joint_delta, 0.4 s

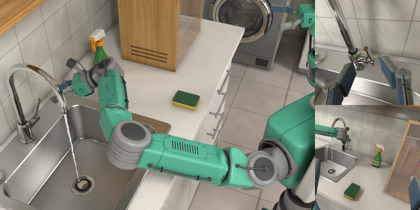R joints 144 59 78 136 68 21 67, 377 -86 1283, 54 84 -7, 84 -55 -4, 116. L joints 127 58 53 89 -134 -80 -87, 630 636 1083, 48 74 -46, 85 -52 5, 40. Torso joints 233. Base. Camera -426 902 1983, 62 -40 -68, -54 -84 0

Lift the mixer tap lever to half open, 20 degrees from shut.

R500498500499501501500500 L534478519504579437448500 B500500500
